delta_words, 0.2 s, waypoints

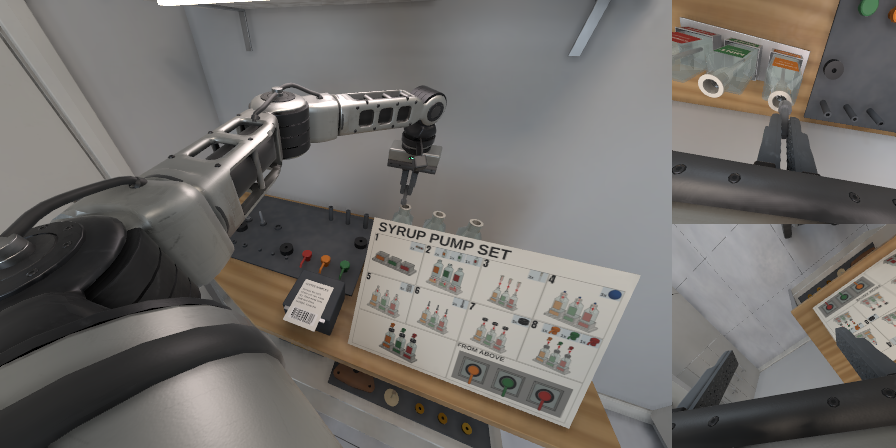R 434 116 -48, 0 100 0, -71 0 70, 110. L 188 309 520, 6 99 14, -92 0 40, 8. Base. Head 44 40. Camera 548, 0 64 77, 100 0 0

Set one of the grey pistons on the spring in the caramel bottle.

R left 1 L right 6 near 1 tipaway 0 close 2 B500500500 E499500
